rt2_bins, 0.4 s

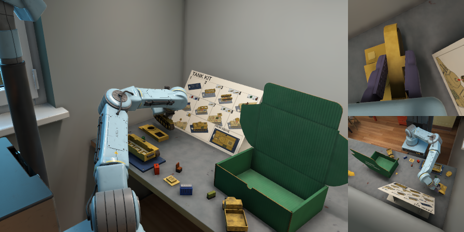R 629 476 88, 19 75 -64, 97 -25 0, 26. Camera -233 -529 663, 62 67 -41, 73 -68 1

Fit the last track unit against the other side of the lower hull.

0 68 111 167 128 128 141 181
